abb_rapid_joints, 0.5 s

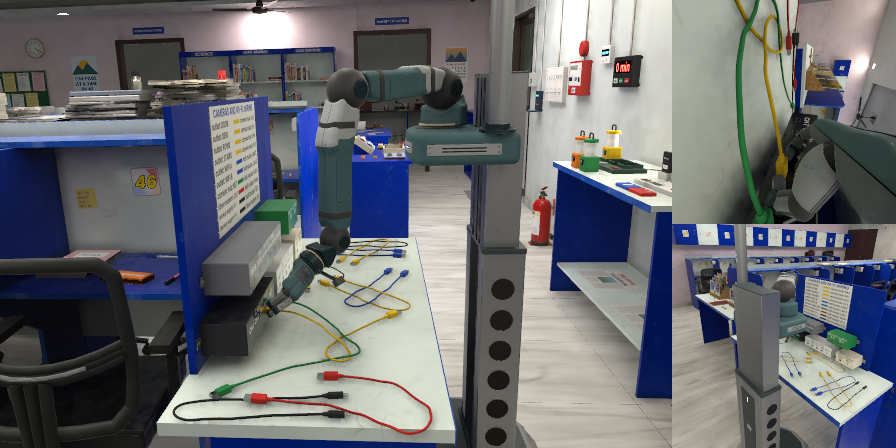R joints -45 83 95 -59 -59, 490 393 44, 75 2 -66, 4 100 7, 13, tips 17 28 107, 18 66 108, 6 44 66. Torso joints 849. Base. Camera 236 1567 546, 8 -97 -24, -100 -7 -3
MoveAbsJ [-44.5,82.8,94.9,-58.8,-58.9], vmax, fine, tool0;
g_MoveTo 12.5;
Set_thumb [16.7,27.6,107.3];
Set_index [18.3,65.8,107.9];
Set_middle [6.5,44.4,66.1];
Set_torso [849.3];
Set_base [0.0,0.0,0.0];

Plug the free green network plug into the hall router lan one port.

MoveAbsJ [-45.7,79.9,99.6,-60.5,-58.8], vmax, fine, tool0;
g_MoveTo 10.5;
Set_thumb [17.6,28.7,106.4];
Set_index [17.3,64.8,107.9];
Set_middle [6.5,43.2,73.3];
